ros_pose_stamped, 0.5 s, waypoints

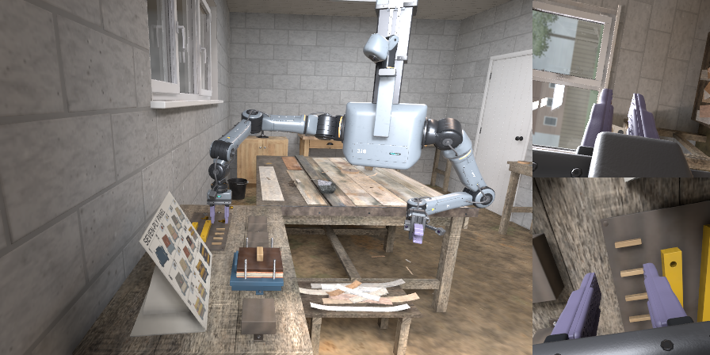R 443 -571 114, 1 0 -100, 43 -90 0, 46. L 327 171 139, 100 -1 -1, -1 -1 -100, 20. Base. Camera 1501 65 597, -90 -37 -24, -39 92 3
right_pose: {position: {x: 0.4426, y: -0.5712, z: 0.1138}, orientation: {x: -0.975, y: -0.220, z: -0.004, w: 0.000}}
right_gripper: {position: 0.0456}
left_pose: {position: {x: 0.3267, y: 0.1714, z: 0.1385}, orientation: {x: -0.503, y: 0.503, z: -0.500, w: 0.494}}
left_gripper: {position: 0.0200}
base: {forward: 0.0000, left: 0.0000, turn_left: 0.000}

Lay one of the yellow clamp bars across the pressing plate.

right_pose: {position: {x: 0.3754, y: -0.6856, z: 0.0616}, orientation: {x: -0.975, y: -0.222, z: 0.002, w: -0.001}}
left_pose: {position: {x: 0.3266, y: 0.1716, z: 0.1389}, orientation: {x: -0.503, y: 0.502, z: -0.500, w: 0.494}}
base: {forward: 0.0000, left: 0.0001, turn_left: 0.000}
